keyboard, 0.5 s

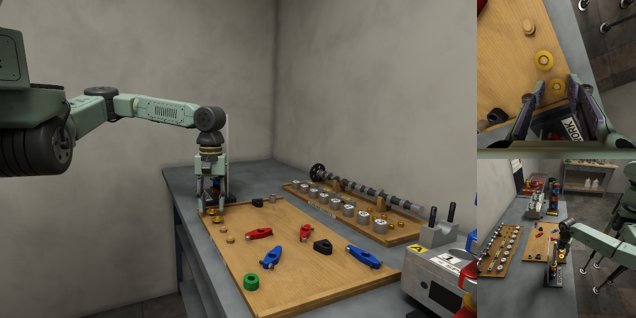R -76 280 691, 0 100 0, -100 0 5, 42. Base. Camera 327, 0 21 98, 100 0 0

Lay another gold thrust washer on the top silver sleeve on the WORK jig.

> f9
